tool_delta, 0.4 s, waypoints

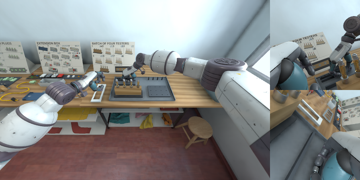R -58 530 648, -1 98 19, -100 -1 0, 9, tips 24 37 133, 26 79 135, 8 55 93. L -217 410 471, 39 80 45, -7 51 -85, 10, tips 24 -36 133, 26 -80 135, 9 -54 93. Base. Head 0 45. Camera 544, 0 71 71, 100 0 0

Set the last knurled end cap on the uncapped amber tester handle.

R500500500500500500492t500506500i501495500m500499500 L500500500500500500501t500500500i500500500m500500500 B500500500
